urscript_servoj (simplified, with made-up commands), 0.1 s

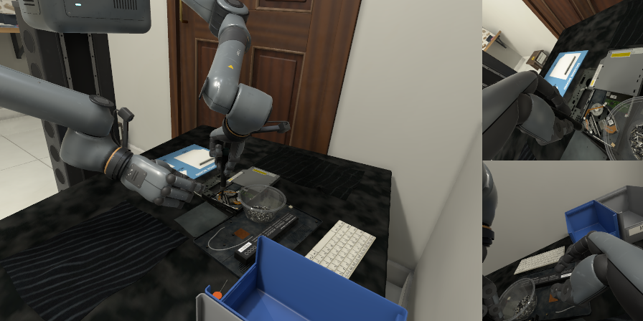R joints 29 61 -69 109 145 28 -10, 518 -95 642, 30 82 -49, 94 -35 0, 8, tips 17 29 123, 25 64 125, 6 44 75, -13 40 67. L joints 66 13 -82 57 95 -104 -155, 488 48 622, -9 -4 -100, 86 -52 -6, 7, tips 16 -34 123, 24 -57 124, 6 -59 124, -14 -43 56. Torso joints 526. Base. Camera 883 -468 960, -50 74 -44, 81 59 7
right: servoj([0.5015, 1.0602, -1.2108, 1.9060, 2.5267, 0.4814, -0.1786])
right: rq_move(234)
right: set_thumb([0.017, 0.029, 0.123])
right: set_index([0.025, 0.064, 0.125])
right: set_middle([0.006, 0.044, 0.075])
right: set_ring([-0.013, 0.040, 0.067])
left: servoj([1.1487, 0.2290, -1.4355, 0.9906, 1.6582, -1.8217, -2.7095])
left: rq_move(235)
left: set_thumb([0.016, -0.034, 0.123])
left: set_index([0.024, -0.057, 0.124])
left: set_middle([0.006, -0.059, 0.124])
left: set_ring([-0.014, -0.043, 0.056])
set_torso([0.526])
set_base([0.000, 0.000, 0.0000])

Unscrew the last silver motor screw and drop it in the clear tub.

right: servoj([0.5005, 1.0588, -1.2105, 1.9041, 2.5250, 0.4808, -0.1780])
right: set_thumb([0.016, 0.029, 0.124])
right: set_index([0.025, 0.063, 0.125])
right: set_ring([-0.013, 0.040, 0.066])
left: servoj([1.1658, 0.2175, -1.4902, 1.0135, 1.6316, -1.8149, -2.7805])
left: rq_move(255)
left: set_thumb([0.022, -0.069, 0.106])
left: set_index([0.023, -0.039, 0.116])
left: set_middle([0.006, -0.039, 0.112])
left: set_ring([-0.013, -0.042, 0.057])
set_base([0.000, 0.000, 0.0003])
